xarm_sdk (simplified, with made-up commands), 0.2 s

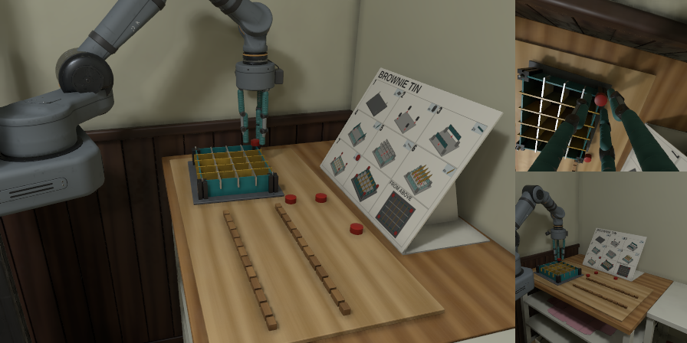R 587 57 80, 0 -1 -100, 78 62 -1, 38. Base. Camera -9 -873 470, 50 77 -41, 84 -54 0
arm.set_servo_cartesian([586.7, 57.4, 79.6, -179.6, 0.2, 128.5])
arm.set_gripper_position(251)
base.move(0.0, 0.0, 0.0)

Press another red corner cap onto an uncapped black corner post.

arm.set_servo_cartesian([586.5, 55.2, 90.6, -179.6, 0.2, 128.6])
